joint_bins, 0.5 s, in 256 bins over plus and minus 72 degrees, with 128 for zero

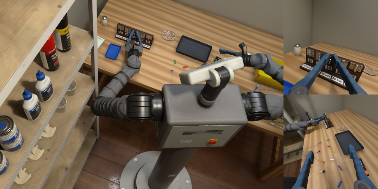R joints 9 81 -23 125 -86 37 -43, 474 -249 168, 47 69 -55, 82 -57 -2, 124. L joints 25 30 -45 89 -42 -37 -81, 722 194 85, 99 -10 -3, -10 -100 0, 7. Camera -526 396 1495, 50 -13 -86, -7 -99 11

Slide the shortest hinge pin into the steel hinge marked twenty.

128 128 128 128 128 128 128 255 128 128 128 128 128 128 128 16
